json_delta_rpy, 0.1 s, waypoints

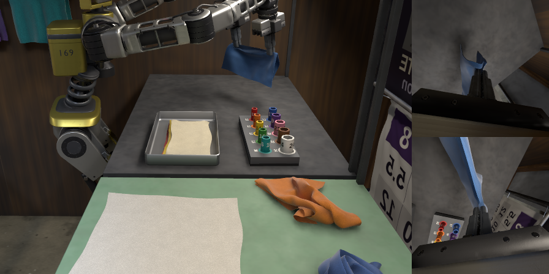R 617 -161 215, 20 9 -97, 89 40 22, 2. L 545 4 212, 20 10 -97, 89 39 23, 2. Base. Camera 93 -1430 507, 21 88 -42, 98 -22 1

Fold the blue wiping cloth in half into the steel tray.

{"right": {"position": {"x": 0.1, "y": 0.2, "z": -0.4}, "rotation": {"roll": -0.1, "pitch": 0.0, "yaw": -0.2}}, "left": {"position": {"x": 0.2, "y": 1.2, "z": -0.4}, "rotation": {"roll": 0.0, "pitch": 0.2, "yaw": -0.5}, "grip": 0.00}, "base": {"forward": -0.1, "left": 0.0, "turn_left": 0.0}}
